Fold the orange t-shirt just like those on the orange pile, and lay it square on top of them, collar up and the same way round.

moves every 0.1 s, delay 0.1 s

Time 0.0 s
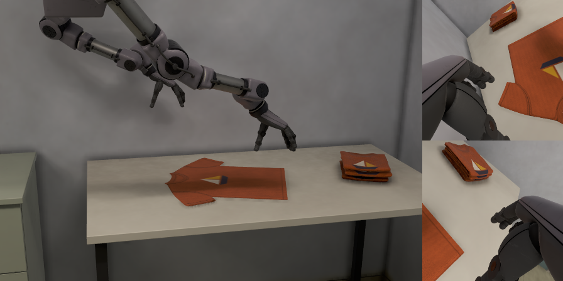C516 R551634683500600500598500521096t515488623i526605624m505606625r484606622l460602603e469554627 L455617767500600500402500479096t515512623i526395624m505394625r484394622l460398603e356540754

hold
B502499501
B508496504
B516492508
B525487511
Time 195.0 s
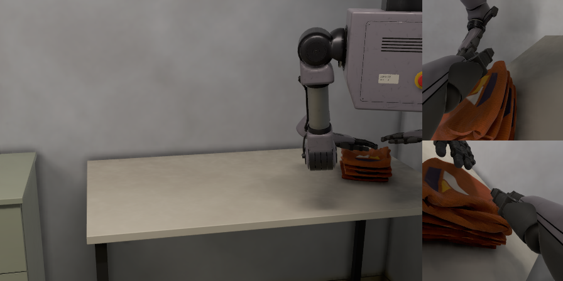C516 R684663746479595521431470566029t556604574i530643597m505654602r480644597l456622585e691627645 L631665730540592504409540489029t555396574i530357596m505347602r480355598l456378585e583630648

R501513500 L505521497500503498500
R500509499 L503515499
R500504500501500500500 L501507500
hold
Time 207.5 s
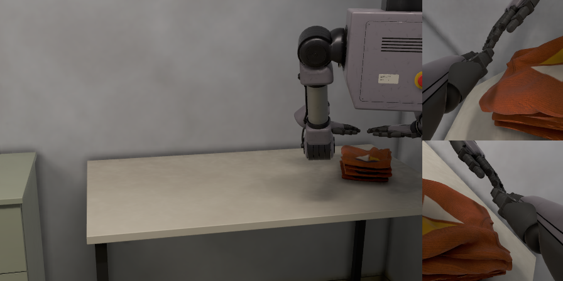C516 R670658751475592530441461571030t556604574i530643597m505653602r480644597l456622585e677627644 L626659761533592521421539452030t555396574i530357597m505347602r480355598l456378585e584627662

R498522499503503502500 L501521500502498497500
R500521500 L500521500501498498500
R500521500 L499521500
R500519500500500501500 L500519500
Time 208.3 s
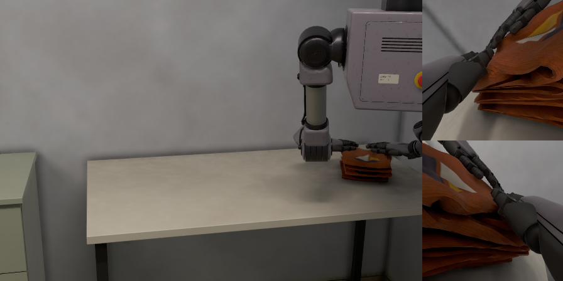C516 R669675751473590535446456571030t556604574i530643597m505653602r480644597l456622585e678628642 L627674761537590524425544450030t555396574i530357597m505347602r480355598l456378585e582627661

L500500500
hold
R500501500
L500501500
R500501500
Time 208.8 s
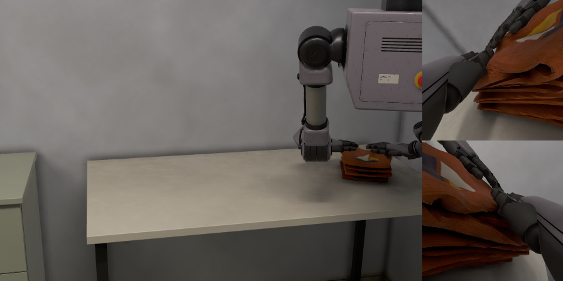C516 R669675752473590535446456571030t556604574i530643597m505653602r480644597l456622585e678628642 L627675761537590524425544450030t555396574i530357597m505347602r480355598l456378585e582627661

R500501500 L500501500
R500502500 L500501500
hold
R500501500 L500501500
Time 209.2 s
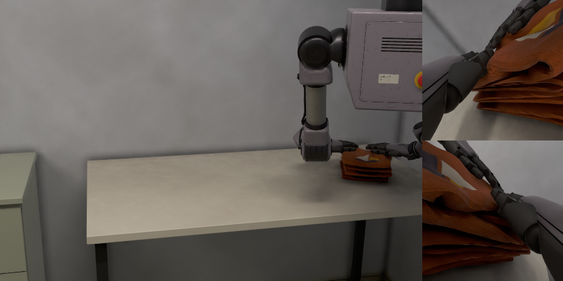C516 R669675752473590535446456571030t556604574i530643597m505653602r480644597l456622585e678628642 L627675761537590524425544450030t555396574i530357597m505347602r480355598l456378585e582627661

R500501500 L500502500
R500502500
L500501500
R500501500 L500501500
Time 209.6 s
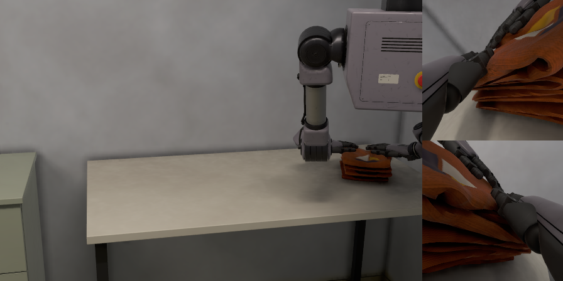C516 R669676752473590535446456571030t556604574i530643597m505653602r480644597l456622585e679628642 L627676761537590524425544450030t555396574i530357597m505347602r480355598l456378585e582627661

R500501500 L500502500
R500502500
L500501500
L500501500
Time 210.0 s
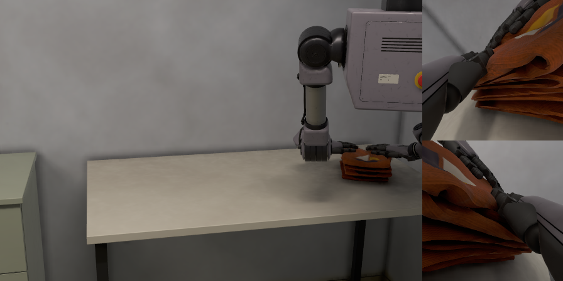C516 R669676752473590535446456571030t556604574i530643597m505653602r480644597l456622585e679628642 L627676761537590524425544450030t555396574i530357597m505347602r480355598l456378585e582627661

hold
hold
hold
R500501500 L500501500
R500503500 L500502500
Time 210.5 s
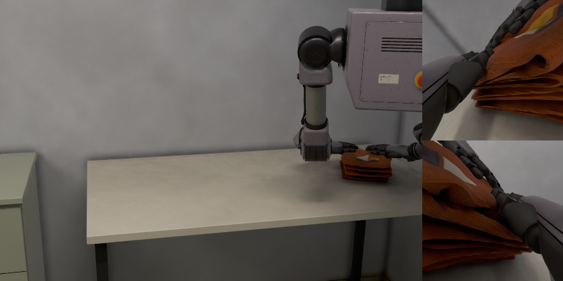C516 R669677752473590535446456571030t556604574i530643597m505653602r480644597l456622585e679628642 L627677761537590524425544450030t555396574i530357597m505347602r480355598l456378585e582627661

R500503500 L500503500
R500503499 L500503500
R500503499 L500503500
R500503499t499501500 L500503500
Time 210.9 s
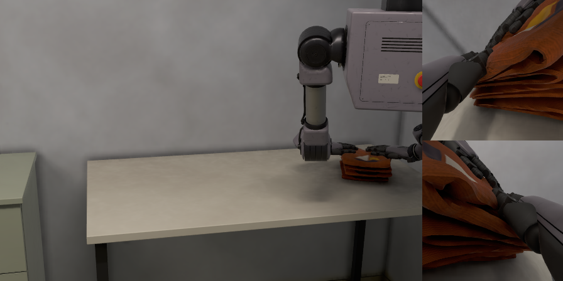C516 R669678752473590535446456571029t556604574i530643597m505653602r480644597l456622585e679628643 L627678761537590524425544450030t555396574i530357597m505346602r480355598l456378585e582627662

R500503500500500499500 L500503500
R500503500 L500503500
R500504500t501500500 L499503499
R500504499 L499503499
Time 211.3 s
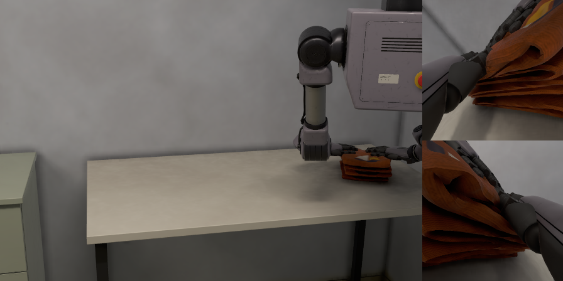C516 R669679752473590535445456571029t555604574i530644597m505653602r480644597l456622585e679628643 L627679761537590524425544450030t555396574i530357596m505346602r480355598l456378585e582627662

R500504499 L500504499501501501500
R500504499t497501500 L500504500i500500501
R500505499 L500504499t501500500
R500500499i500499501 L500500499499500500500i500501502
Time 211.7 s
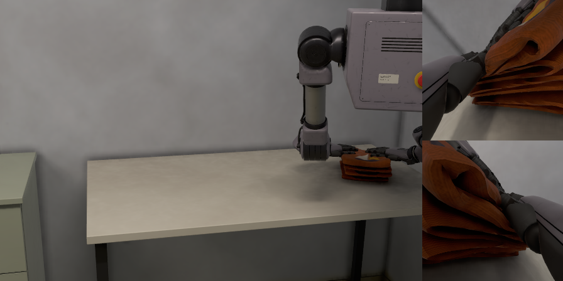C516 R669680752473590535446456571029t555604574i530644596m505653602r480644597l456622585e679628643 L627679762537590525425544451030t555396574i530356596m505346601r480355597l456378585e581627662

Rt501499501 Lm500501501
hold
hold
R500501499 L500501499i500501500
Li500501500
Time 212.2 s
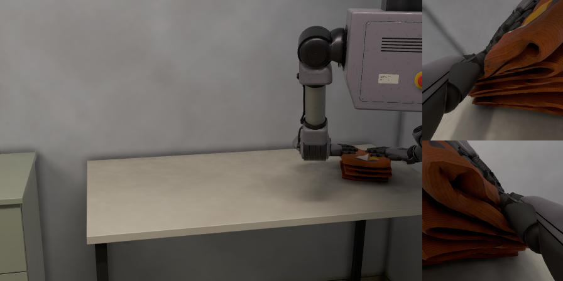C516 R669679752473590535446456571029t555604575i530643597m505653602r480644597l456622585e679628643 L627679761537590524425544451030t556396574i530356597m505347602r480355597l456378585e581627662

Li500501499
Li500501499
Rt502499500 Li500501499
R500502499500499500500 L500501498500499501500i500501498
R500502499500498500500t502500499 L500501497i500500497
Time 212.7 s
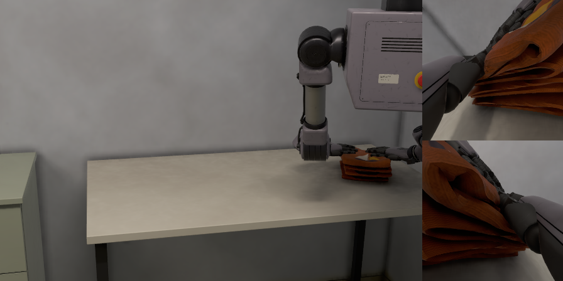C516 R669679752473590535445456571029t555604575i530643597m505653602r480644597l456622585e679628643 L627679761537589524425545451029t556396574i530358599m505347602r480355598l456378585e581627662

R501502499 L500502497499498501500i500498494
R500502500500498499500 L499502497499498501500
R500501500500498499500 L499501497500498501500i500497496
R500501501500498500500t501499500 L500501497500498501500i500497498
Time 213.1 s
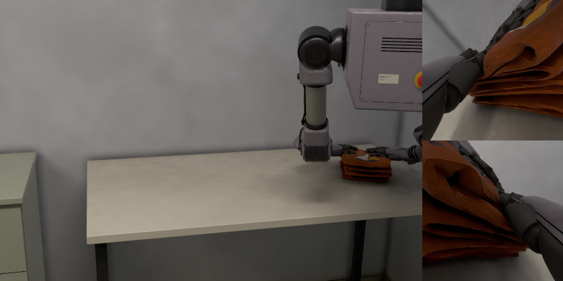C516 R669679752473590534443456570029t556604574i530643597m505653602r480644597l456622585e680628644 L626679761536590525426544449030t555396574i531356593m505347602r480355597l456378585e582628660

R500501501500497500500 L500501497500498500500i500498500
R500501501500497500500t500499501 L499501498500497500500i500502505
R500501501500497500500 L499501498i500503504
R500502501 L499501497500498501500i500503504
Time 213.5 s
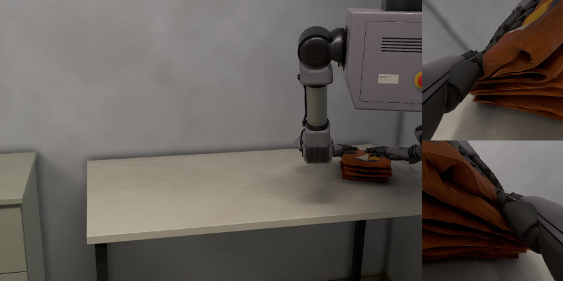C516 R669679753471590534441456568030t556603574i530643597m505653602r480644597l456622585e681627646 L626679760535590526428544446030t555396574i531354594m505347602r480355597l456378585e583628658

R500502501500498500500 L499501498500498500500i500502502
R500501501500497499500t499501500 L500502497500498500500i500501502
R500501502 L500501498500498500500i500501502
R500501501499498500500t498501500 L500501498500498500500i500502502
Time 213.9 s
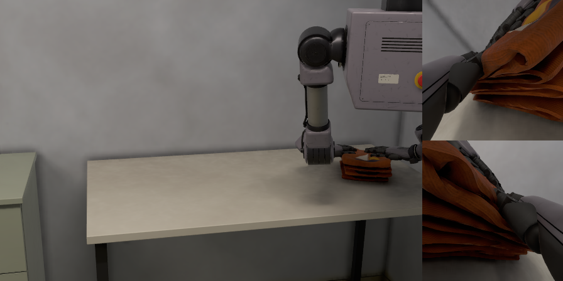C516 R669679754470590533439456566030t557603574i530643597m505653602r480644597l456622585e682626648 L626679759534590527430544444030t555396574i530356596m505346602r480355597l456378585e583628657

R500501501 L499501498500498501500t502501500i500502502
R500501501500499500500
Rt498501500
hold
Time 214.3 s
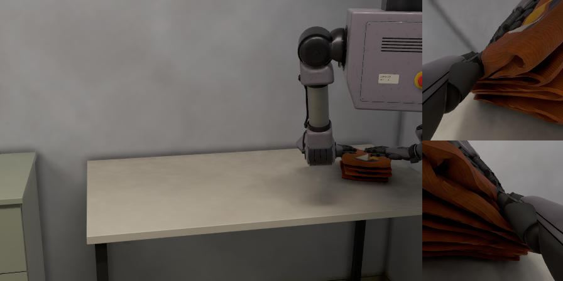C516 R669679754469590532438456565029t556604574i530643597m505653602r480644597l456622585e683626649 L626679759533590528431543442030t555396574i530357597m505346602r480355597l456378585e584629655

L500502499500500500500
Rt499500500i500499500 Li500502502
Rt500500501
R500500500t499500500 L499500499m500501501
R500494500 L499495499
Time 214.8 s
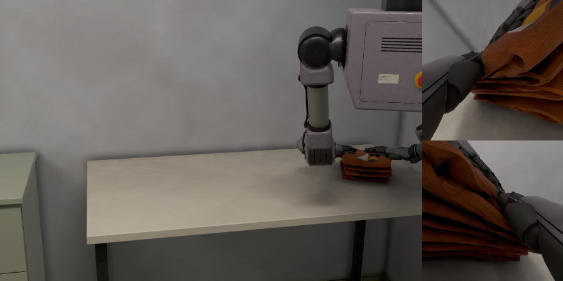C516 R669679754469590532438456565029t556604574i530643597m505653602r480644597l456622585e683625649 L626679759534590528431544442029t555396574i530357597m505346602r480355597l456378585e584629655

R500488500t499500500 L499488499
R500482500i500500501 L500482500t501500500
R500479501t498501500 L500478500t499500500i500499499
R500478501499500499500t501500500i500501500 L500477500m500499500
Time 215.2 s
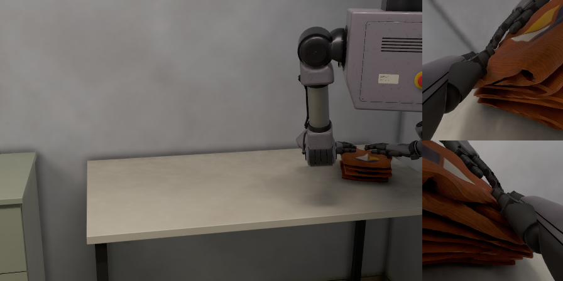C516 R669675754470590532438456565029t556604574i530642597m505653602r480644597l456622585e683626648 L626675759533590528431543442029t557397574i530358598m505347602r480355598l456378585e585629654

R500477500t501500500 L500477500499501501500
R500475500498499498500 L499475501499503502500
R501476499497499497500 L498475501498505503500
R502474499497500497500t501500500 L497474501498505504500
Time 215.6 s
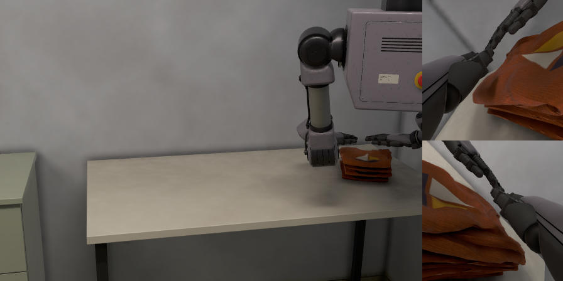C516 R669665754471591530437458565029t556604574i530643597m505653602r480644597l456622585e681626648 L625665758532591527429542443030t555396574i530357597m505346602r480355598l456378585e586629654

R504474498497500497500 L497474500497505504500
R506474496497499497500 L497474499497506503500
R507475496496499497500t499500500 L495475500497506503500
R507477495496499497500t498501500 L493476500498505504500
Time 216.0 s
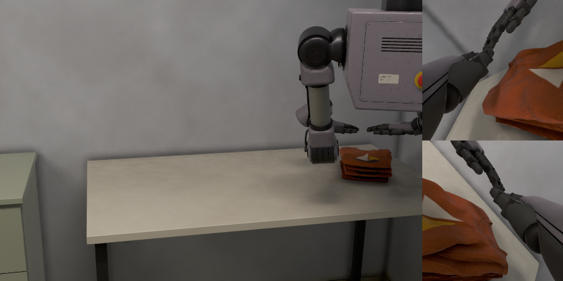C516 R671654753475593526435464566030t558603574i530643597m505653602r480644597l456622585e679626649 L624654758529593521423536448030t555396574i530357597m505346602r480355598l456378585e586628658

R508478494497499497500 L493479499497505504500
R510479493497499497500t499500500 L494480498497505503500
R509481494497500497500 L493481498498505503500
R509483494497500497500 L493483499498505503500
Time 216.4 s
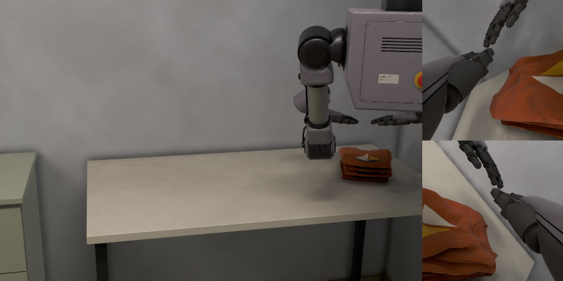C516 R675645750479595521432470567029t556604574i530643597m505653602r480644597l456622585e681625651 L621645758526595515417530453030t555396574i530357597m505346602r480355598l456378585e585626664

R509485494497500498500t499500500 L494485499498504503500
R508487495498499498500t499501500 L495488499498503502500
R507489495 L495490499498503502500
R504494497499500499500 L496495499
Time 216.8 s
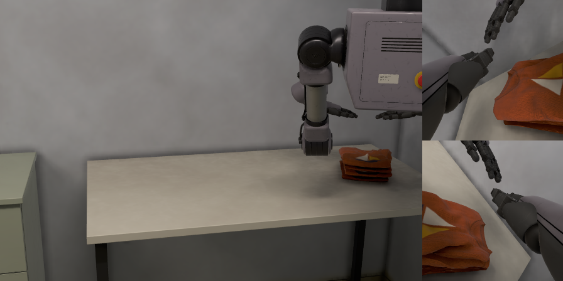C516 R679638747483597518431475568029t556604574i530643597m505653602r480644597l456622585e683624652 L618638757523597512413525457030t555396574i530357597m505346602r480355598l456378585e583625668

hold
Rt501500500
hold
hold
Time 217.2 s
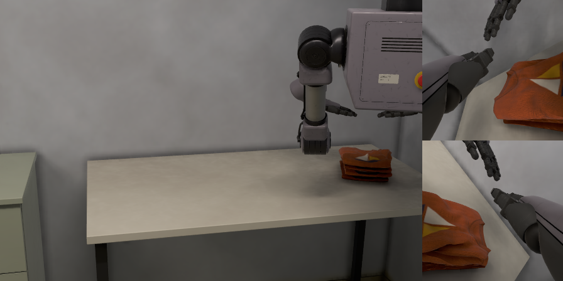C516 R680637746484597517431476568029t557604574i530643597m505653602r480644597l456622585e684624653 L617637757522597510412524458030t555396574i530357597m505346602r480355598l456378585e583624669

R500497500e500497500 L500497500e500497500
R500491500t498500500e500491500 L500491500e500492500
R500485500e500485500 L500485500e500485500
R500480500t499500500e500481500 L500480500e501481500
R500476500e500479501 L500476500e501479501
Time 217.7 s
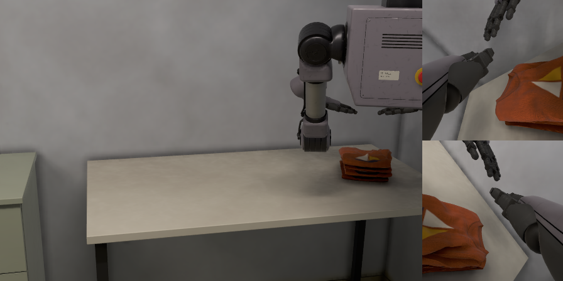C516 R680633746483597517431476568030t557603574i530643597m505653602r480644597l456622585e684621653 L617633757522597510412524458030t555396574i530357597m505346602r480355598l456378585e583621669

R500475500e501479502 L500475500e501479502
R500476500t498501500e500479501 L500476501e501479501
R500479500t500501500e500479500 L500479500e501479500
R500480500t501500500e500479500 L500480500e500479499
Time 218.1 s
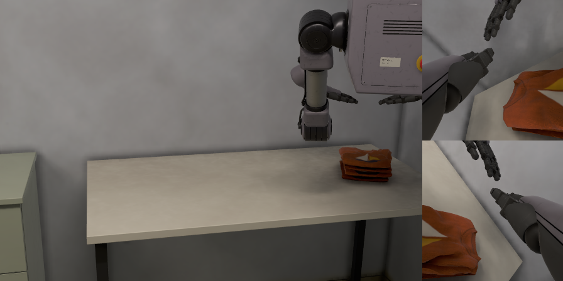C516 R680623746483597517431476568029t556604574i530643597m505653602r480644597l456622585e684612653 L617623757522597510412524458030t555396574i530357597m505346602r480355598l456378585e583612670

R500481500e500479500 L500481500e500480499
R500480500e500479500 L500480500e500479499
R500479500t499500500e500479500 L500479500e500479499
R500478500e500479500 L500478500e500479500
